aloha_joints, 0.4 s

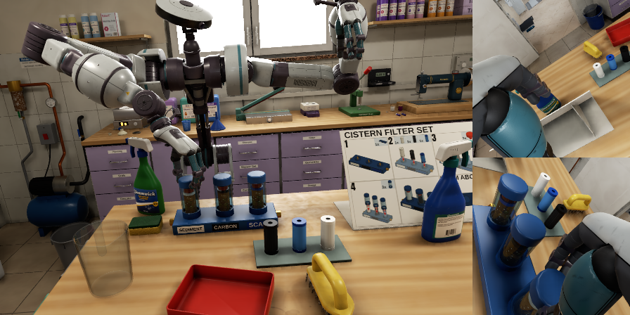R joints 132 33 -127 112 74 -30 41, 668 12 159, 0 0 -100, 66 75 0, 49, tips 19 21 153, 30 90 155, 6 90 155. L joints 9 78 61 118 89 -105 19, 431 563 488, 0 0 -100, -100 0 0, 119, tips 21 14 152, 30 -130 154, 6 -130 154. Torso joints 509. Base. Camera 1613 166 522, -95 0 -31, 2 100 -7
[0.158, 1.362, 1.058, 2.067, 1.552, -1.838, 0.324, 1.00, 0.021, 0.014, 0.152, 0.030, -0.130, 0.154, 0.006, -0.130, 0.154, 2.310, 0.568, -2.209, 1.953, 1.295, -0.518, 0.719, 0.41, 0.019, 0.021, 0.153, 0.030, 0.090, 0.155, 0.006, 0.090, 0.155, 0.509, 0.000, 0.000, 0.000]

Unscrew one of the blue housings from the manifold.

[0.160, 1.362, 1.061, 2.067, 1.554, -1.840, 0.323, 1.00, 0.021, 0.014, 0.152, 0.030, -0.130, 0.154, 0.006, -0.130, 0.154, 2.177, 0.628, -2.046, 1.858, 1.766, -0.572, -0.090, 0.28, 0.025, 0.058, 0.143, 0.029, 0.065, 0.147, 0.007, 0.076, 0.150, 0.508, 0.000, 0.000, 0.000]
